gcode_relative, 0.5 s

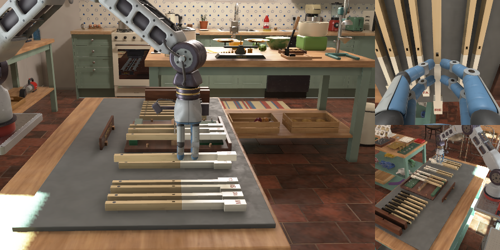R 902 -230 907, 0 0 -100, 0 100 0, 7, tips 18 -11 147, 18 12 146, -18 12 147, -18 -12 146. Base. Camera 866 -1159 1286, 4 95 -31, 100 -4 1

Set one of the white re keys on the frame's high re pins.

G91 G1 X0.4 Y104.4 Z15.4 A0.0 B0.0 C0.0 S0.0
